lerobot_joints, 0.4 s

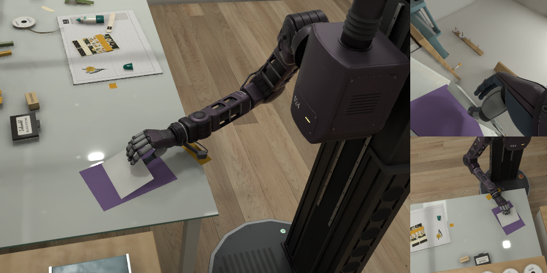R joints -8 31 -22 111 126 8 -107, 477 -120 791, 76 21 -62, 55 30 78, 24, tips 13 21 105, 17 58 105, 3 58 106, -11 58 102, -23 60 92. Torso joints 613. Camera 592 700 1664, -24 -69 -68, -96 25 9
{"j1.pos": -7.7, "j2.pos": 31.0, "j3.pos": -22.0, "j4.pos": 110.6, "j5.pos": 125.6, "j6.pos": 8.4, "j7.pos": -107.0, "grip.pos": 30, "thumb_x.pos": 12.6, "thumb_y.pos": 20.7, "thumb_z.pos": 104.6, "index_x.pos": 17.2, "index_y.pos": 57.9, "index_z.pos": 105.5, "middle_x.pos": 3.0, "middle_y.pos": 57.6, "middle_z.pos": 105.7, "ring_x.pos": -10.9, "ring_y.pos": 58.1, "ring_z.pos": 101.9, "little_x.pos": -23.3, "little_y.pos": 60.1, "little_z.pos": 92.0, "t1.pos": 612.8}

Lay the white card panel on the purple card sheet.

{"j1.pos": -5.5, "j2.pos": 37.9, "j3.pos": -28.3, "j4.pos": 111.9, "j5.pos": 138.3, "j6.pos": 15.5, "j7.pos": -107.8, "grip.pos": 30, "thumb_x.pos": 12.6, "thumb_y.pos": 21.3, "thumb_z.pos": 104.3, "index_x.pos": 17.0, "index_y.pos": 57.9, "index_z.pos": 105.5, "middle_x.pos": 3.0, "middle_y.pos": 57.8, "middle_z.pos": 105.8, "ring_x.pos": -11.7, "ring_y.pos": 58.5, "ring_z.pos": 102.3, "little_x.pos": -23.3, "little_y.pos": 60.2, "little_z.pos": 92.0, "t1.pos": 612.0}
